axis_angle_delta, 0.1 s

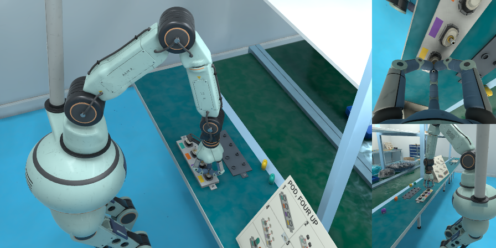R 339 -150 39, 0 0 -100, 100 -3 0, 5, tips 0 -11 133, 9 5 133, -10 6 133. Base. Camera -189 -1161 1348, 29 67 -69, 92 -39 1

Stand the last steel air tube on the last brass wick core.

position: 0.0 0.0 0.0; gripper: 1.8; thumb: 0.0 -0.7 0.0; index: 0.7 0.4 0.0; middle: -0.4 0.3 0.0
base: 0.0 0.0 0.0
